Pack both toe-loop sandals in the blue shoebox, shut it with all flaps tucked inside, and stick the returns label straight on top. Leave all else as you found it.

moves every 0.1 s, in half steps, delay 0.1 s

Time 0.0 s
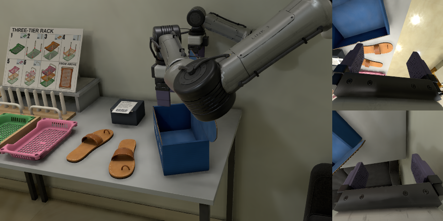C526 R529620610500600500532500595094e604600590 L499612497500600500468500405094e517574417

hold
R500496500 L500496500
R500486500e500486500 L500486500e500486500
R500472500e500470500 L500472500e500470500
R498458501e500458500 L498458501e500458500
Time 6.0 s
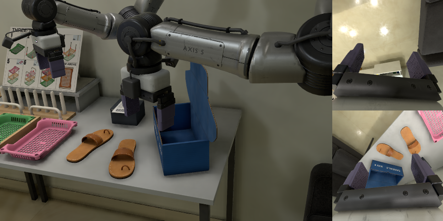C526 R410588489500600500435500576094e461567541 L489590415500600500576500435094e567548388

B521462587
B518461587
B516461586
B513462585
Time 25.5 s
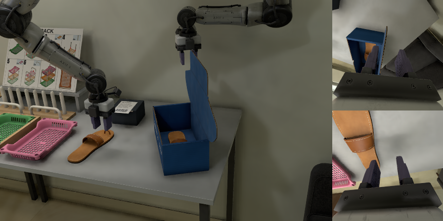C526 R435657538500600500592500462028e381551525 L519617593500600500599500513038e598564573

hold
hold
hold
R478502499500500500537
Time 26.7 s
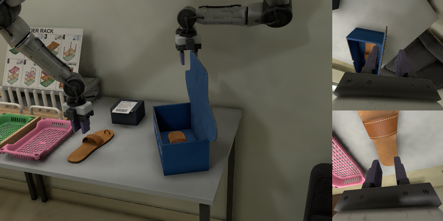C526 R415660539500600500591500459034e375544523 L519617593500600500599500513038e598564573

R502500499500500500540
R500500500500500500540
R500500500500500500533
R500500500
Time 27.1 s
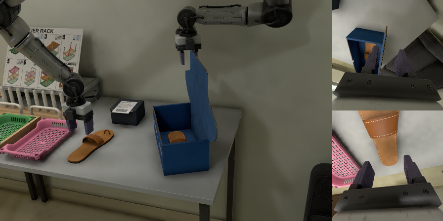C526 R415660539500600500591500459074e374544523 L519617593500600500599500513038e598564573

hold
hold
R501522504
R502548506
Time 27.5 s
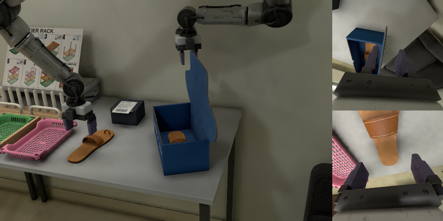C526 R415660539500600500591500459094e374544523 L519617593500600500599500513038e598564573

R506564506
R505568507
R502564506
R501558504
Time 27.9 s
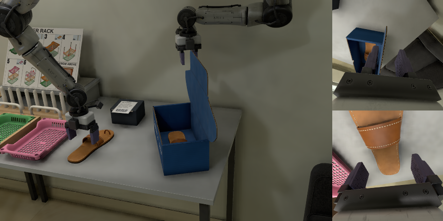C526 R416672540500600500591500459094e382552526 L519617593500600500599500513038e598564573

R501546502
R500536500
R498520501
hold
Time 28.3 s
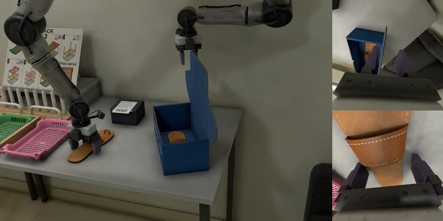C526 R416683540500600500591500459094e391560528 L519617593500600500599500513038e598564573

hold
R500502500500500500460
R500502500500500500460
R500500500500500500460
R500502500500500500460
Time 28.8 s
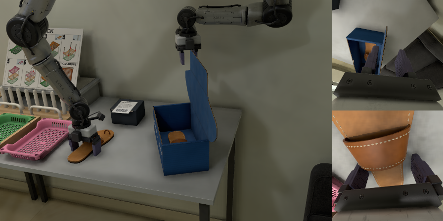C526 R416683540500600500591500459089e391560528 L519617593500600500599500513038e598564573

R503502501500500500460
R503500501500500500490
R503502501500500500490
R503502501500500500490
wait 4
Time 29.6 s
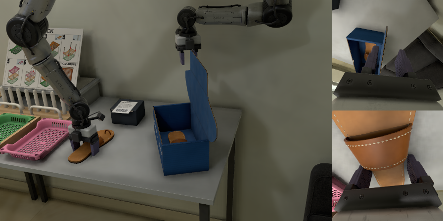C526 R416683540500600500591500459077e391560528 L519617593500600500599500513038e598564573

hold
R502478499
R503452501
R504434501
R518428498
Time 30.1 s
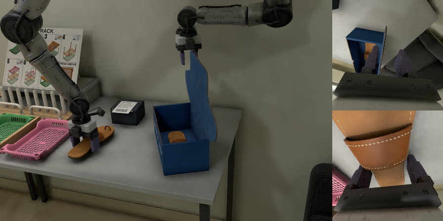C526 R416677541500600500591500459077e387557527 L519617593500600500599500513038e598564573

R548432491502498499500
R572438489502496499500
R588444485502494499500
R591448486502494499500
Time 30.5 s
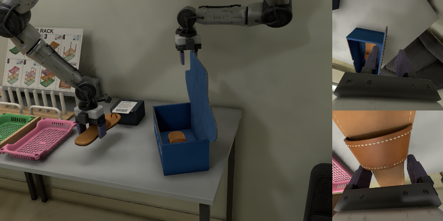C526 R427662539500600501592501461077e380551525 L519617593500600500599500513038e598564573

R593450486499494498500
R593452486499494498500
R593454486502494499500
R595456485500492500500
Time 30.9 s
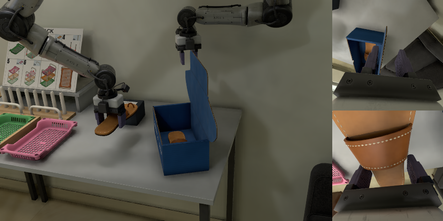C526 R447652536500600501594500465077e383554524 L519617593500600500599500513038e598564573

R596458484498492501500
R597462486497490499500
R599468486496488499500
R598474484492484501500
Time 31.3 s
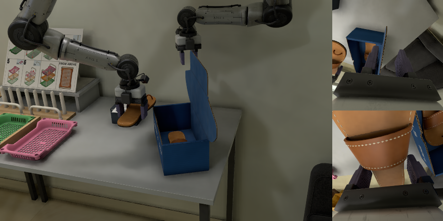C526 R467643533500600500596500472077e392561526 L519617593500600500599500513038e598564573

R602476487487476500500
R603480486481468500500
R602484489477464500500
R598488490475464501500
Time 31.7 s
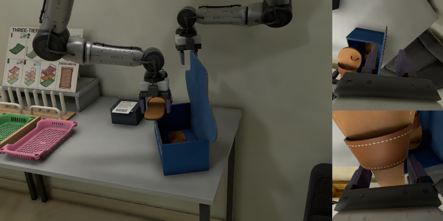C526 R492638529501599486600498495077e412574527 L519617593500600500599500513038e598564573

R579492495477468502500
R558496496481478500500
R529498498489488500500
hold
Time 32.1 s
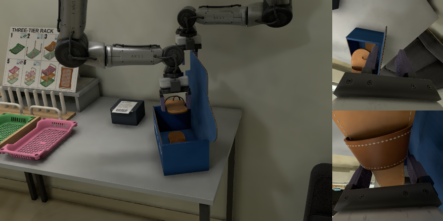C526 R504637528504596473599500512077e423578527 L519617593500600500599500513038e598564573

hold
hold
hold
R502520499
R504544501
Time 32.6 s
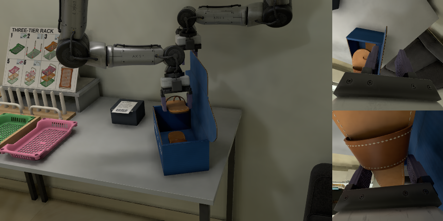C526 R505637528504596472599500513077e424578527 L519617593500600500599500513038e598564573

R506564500
R507572502
R504576501
R504574501
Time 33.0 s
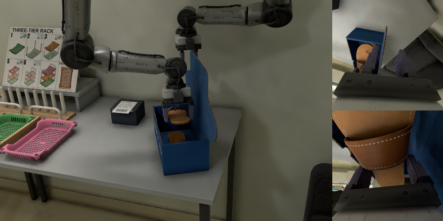C526 R506652528504596472599500513077e430580526 L519617593500600500599500513038e598564573

R504566501
R503556501
R501544502
R500532500501500502514
